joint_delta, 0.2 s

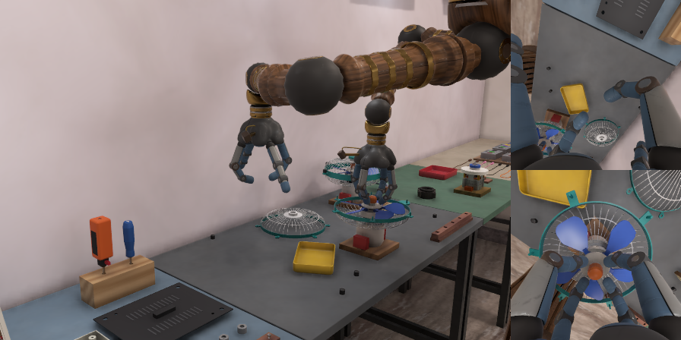R joints 18 98 -123 123 77 -58 -162, 462 -1 181, 0 0 -100, -3 -100 0, 46, tips 0 -33 178, 33 0 178, 0 33 179, -33 0 179. L joints 75 83 -94 116 82 -90 -73, 578 422 298, 0 -1 -100, 40 92 -1, 46, tips 0 33 163, 146 0 157, 0 -33 163, -144 0 160. Torso joints 475. Base. Camera -298 1415 653, 65 -72 -24, -74 -67 0

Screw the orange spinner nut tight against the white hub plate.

R503500501501500503496501i500500500m500500500r501500500 L500500500500500500500501t500500500i500500500m500500500r497500497 B500500500
